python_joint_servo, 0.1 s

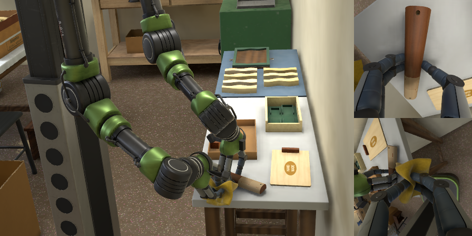R joints 28 -4 77 73 -100 62, 428 -192 78, 22 56 -80, -8 -80 -59, 0, tips 0 -12 145, 12 3 146, -12 4 146. L joints -44 16 59 -36 -91 -63, 437 -37 23, 0 -1 -100, 38 92 0, 29, tips 0 24 144, 12 -22 146, -12 -22 146. Torso joints 804. Base. Camera 742 -1304 826, -32 85 -42, 95 31 -7
right.servo_j([0.481, -0.067, 1.347, 1.268, -1.739, 1.088])
right.gripper.move(0.000)
right.move_thumb(0.000, -0.012, 0.145)
right.move_index(0.012, 0.003, 0.146)
right.move_middle(-0.012, 0.004, 0.146)
left.servo_j([-0.775, 0.277, 1.022, -0.637, -1.590, -1.102])
left.gripper.move(0.029)
left.move_thumb(0.000, 0.024, 0.144)
left.move_index(0.012, -0.022, 0.146)
left.move_middle(-0.012, -0.022, 0.146)
torso.move(0.804)
base.move(0.000, 0.000, 0.000)

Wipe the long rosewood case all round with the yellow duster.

right.move_thumb(0.000, 0.002, 0.139)
right.move_index(0.012, -0.006, 0.142)
right.move_middle(-0.012, -0.005, 0.141)
left.servo_j([-0.788, 0.149, 1.195, -0.730, -1.280, -1.549])
left.gripper.move(0.014)
left.move_thumb(0.000, -0.003, 0.132)
left.move_index(0.012, -0.001, 0.138)
left.move_middle(-0.012, 0.001, 0.137)
